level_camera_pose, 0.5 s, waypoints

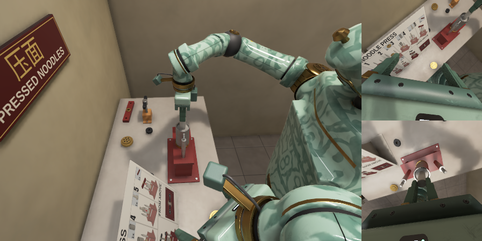R 9 452 469, 0 100 -1, 5 1 100, 21. L 50 356 112, -37 85 38, 77 5 63, 110. Base. Camera 734, 0 71 70, 100 0 0
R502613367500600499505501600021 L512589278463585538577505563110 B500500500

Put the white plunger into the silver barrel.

R502622367500600499505501600014
